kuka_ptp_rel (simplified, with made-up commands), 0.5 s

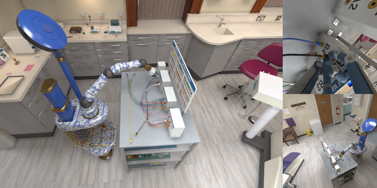R joints -39 48 -33 47 13 50 16, 755 262 1011, 65 3 -76, 76 5 65, 18, tips 0 29 102, 11 -3 144, -10 -5 143. Torso joints 411. Base. Camera 496 -793 1968, 6 65 -75, 100 -7 2

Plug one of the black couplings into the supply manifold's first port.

PTP_REL {A1 0.61, A2 0.43, A3 0.17, A4 -1.38, A5 0.14, A6 0.81, A7 -0.11}
GRIP(3.1)
